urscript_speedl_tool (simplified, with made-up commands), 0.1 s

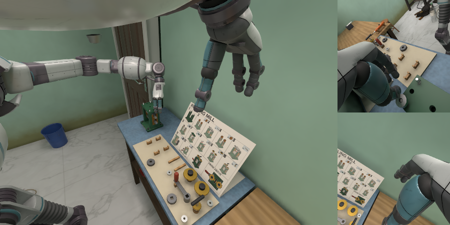R 121 155 301, 0 100 0, 83 0 55, 119, tips 21 -14 152, 30 130 154, 6 130 155. L -77 533 845, 0 100 -3, -10 3 100, 19, tips 24 -44 151, 34 -83 154, 9 -84 154. Camera 721, -1 56 83, 100 1 0

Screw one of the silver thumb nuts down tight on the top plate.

right: speedl(in_tool([-0.001, 0.000, 0.000, 0.00, 0.00, 0.00]), a=5)
right: rq_move(0)
right: set_thumb([0.000, 0.000, 0.000])
right: set_index([0.000, 0.000, 0.000])
right: set_middle([0.000, 0.000, 0.000])
left: speedl(in_tool([0.028, 0.005, -0.002, 0.00, 0.00, 0.00]), a=5)
left: rq_move(194)
left: set_thumb([-0.005, 0.023, 0.000])
left: set_index([0.000, 0.000, 0.000])
left: set_middle([0.000, 0.000, 0.000])
